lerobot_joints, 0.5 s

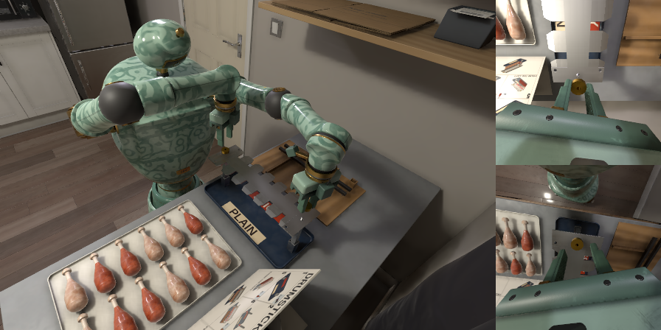R joints 135 -8 -89 98 -88 99 -135, 303 117 234, -1 0 -100, -48 88 0, 45. L joints 117 8 -92 33 -128 128 154, 664 160 234, 0 1 -100, 11 99 1, 26. Torso joints 243. Base. Camera 901 -226 754, -58 44 -68, 56 83 6
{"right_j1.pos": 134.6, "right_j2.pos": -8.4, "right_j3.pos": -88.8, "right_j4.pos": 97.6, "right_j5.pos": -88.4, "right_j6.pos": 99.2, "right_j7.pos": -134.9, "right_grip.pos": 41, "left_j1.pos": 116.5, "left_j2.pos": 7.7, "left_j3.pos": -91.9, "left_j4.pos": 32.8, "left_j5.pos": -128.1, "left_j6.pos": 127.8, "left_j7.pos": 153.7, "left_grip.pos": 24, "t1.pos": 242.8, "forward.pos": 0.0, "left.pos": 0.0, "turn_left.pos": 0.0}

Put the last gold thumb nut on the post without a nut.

{"right_j1.pos": 130.9, "right_j2.pos": -8.9, "right_j3.pos": -92.1, "right_j4.pos": 100.8, "right_j5.pos": -91.5, "right_j6.pos": 94.5, "right_j7.pos": -130.5, "right_grip.pos": 41, "left_j1.pos": 112.9, "left_j2.pos": 10.0, "left_j3.pos": -89.9, "left_j4.pos": 38.2, "left_j5.pos": -128.3, "left_j6.pos": 123.8, "left_j7.pos": 159.1, "left_grip.pos": 0, "t1.pos": 242.7, "forward.pos": 0.0, "left.pos": -0.1, "turn_left.pos": 0.0}
